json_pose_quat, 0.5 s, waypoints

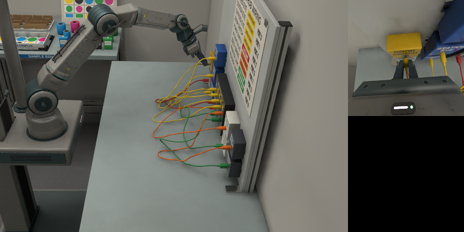R 725 288 146, 59 0 -81, 1 -100 1, 12. Base. Camera 494 -1257 968, 5 81 -59, 100 -4 4
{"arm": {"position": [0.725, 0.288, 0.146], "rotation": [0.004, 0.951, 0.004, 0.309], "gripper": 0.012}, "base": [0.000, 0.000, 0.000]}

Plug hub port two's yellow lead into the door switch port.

{"arm": {"position": [0.733, 0.288, 0.146], "rotation": [0.004, 0.951, 0.004, 0.310], "gripper": 0.000}}
